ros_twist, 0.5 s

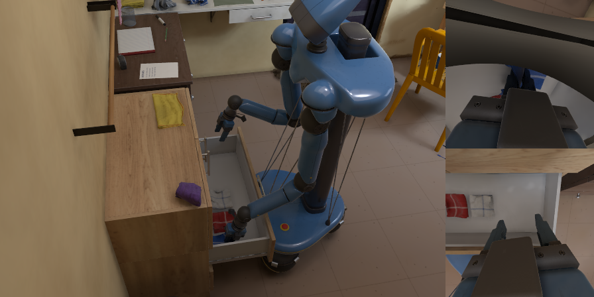R 364 -274 603, 34 0 -94, 17 -98 6, 64. L 404 221 334, 33 0 -94, 94 0 33, 15. Base. Camera 643 1333 2124, -13 -70 -71, -98 17 1

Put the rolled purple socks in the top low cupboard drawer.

right_twist: {linear: {x: 0.000, y: 0.000, z: 0.000}, angular: {x: 0.00, y: 0.00, z: 0.00}}
right_gripper: {position: 0.064}
left_twist: {linear: {x: -0.031, y: 0.000, z: 0.009}, angular: {x: 0.00, y: 0.17, z: 0.00}}
left_gripper: {position: 0.054}
cmd_vel: {linear: {x: 0.000, y: 0.000}, angular: {z: 0.000}}
